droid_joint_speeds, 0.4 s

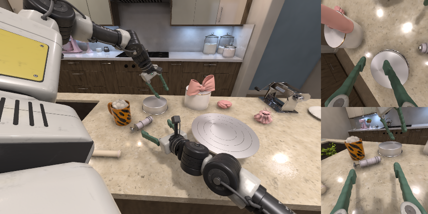R joints 98 -12 -88 81 -13 -22 -114, 487 408 62, 22 93 -30, 98 -21 6, 121. L joints -3 129 10 81 -28 36 28, 678 587 120, 41 -22 -89, -89 10 -44, 56. Torso joints 372. Camera 200 66 467, 56 63 -54, 74 -67 0

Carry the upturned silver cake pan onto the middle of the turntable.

[0.00, 0.00, 0.00, 0.00, 0.00, 0.00, 0.00, 0.02, -0.07, -0.03, 0.02, 0.00, 0.04, -0.05, 0.00, 0.55, 0.000]
